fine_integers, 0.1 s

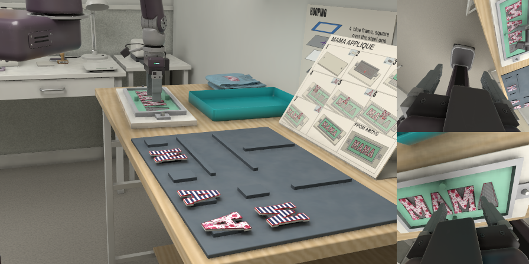R 462 -244 55, 0 0 -100, -83 -55 0, 82. L 348 41 328, 0 0 -100, 0 -100 0, 94. Base. Camera -786 -782 386, 91 28 -32, 31 -95 3
46235,-24393,5491,-27679,14854,37,8193,34832,4104,32825,-31398,1,32,9400,0,0,0

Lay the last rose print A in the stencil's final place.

44888,-25250,8251,-27553,15098,69,8602,34810,4115,32833,-31406,1,10,9400,3,-1,2
